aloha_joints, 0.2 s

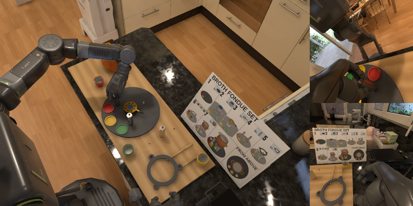R joints 116 99 -107 139 68 -59 82, 367 -311 229, 22 48 -85, 91 -42 0, 35, tips 15 21 124, 24 71 125, 6 72 125, -10 40 66, -22 39 60. L joints 88 34 -99 67 123 -101 -123, 454 217 102, 0 0 -100, 91 42 0, 17, tips 14 -30 124, 23 -62 125, 6 -62 124, -10 -43 56, -22 -42 51. Torso joints 388. Base. Camera 244 -437 1074, 30 45 -84, 84 -55 0
[1.536, 0.602, -1.720, 1.167, 2.155, -1.763, -2.143, 0.18, 0.014, -0.030, 0.124, 0.023, -0.062, 0.125, 0.006, -0.062, 0.124, -0.010, -0.043, 0.056, -0.022, -0.042, 0.051, 2.031, 1.732, -1.869, 2.425, 1.189, -1.026, 1.435, 0.37, 0.015, 0.021, 0.124, 0.024, 0.071, 0.125, 0.006, 0.072, 0.125, -0.010, 0.040, 0.066, -0.022, 0.039, 0.060, 0.388, 0.000, 0.000, 0.000]

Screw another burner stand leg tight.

[1.531, 0.617, -1.714, 1.175, 2.164, -1.741, -2.103, 0.03, 0.015, -0.036, 0.122, 0.023, -0.058, 0.124, 0.006, -0.060, 0.123, -0.010, -0.043, 0.056, -0.021, -0.042, 0.051, 2.031, 1.731, -1.869, 2.426, 1.189, -1.026, 1.436, 0.37, 0.015, 0.021, 0.124, 0.024, 0.072, 0.125, 0.006, 0.071, 0.125, -0.010, 0.040, 0.066, -0.021, 0.039, 0.060, 0.388, 0.000, 0.000, 0.000]
